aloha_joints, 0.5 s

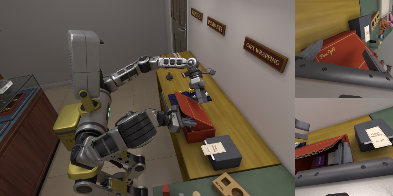R joints 131 20 -130 127 -139 71 127, 498 -79 129, 91 0 -42, -2 -100 -4, 2. L joints 103 25 -99 57 -42 68 0, 590 49 143, 7 -69 -72, -46 -66 59, 110. Torso joints 308. Base. Camera 321 -629 728, -2 80 -60, 99 -9 -14
[1.799, 0.433, -1.728, 1.003, -0.731, 1.180, 0.000, 1.00, 2.291, 0.340, -2.262, 2.218, -2.427, 1.247, 2.217, 0.02, 0.308, 0.000, 0.000, 0.000]

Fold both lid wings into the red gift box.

[1.705, 0.324, -1.717, 0.930, -0.722, 1.149, -0.032, 1.00, 2.311, 0.344, -2.240, 2.255, -2.401, 1.274, 2.221, 0.18, 0.308, 0.000, 0.000, 0.000]
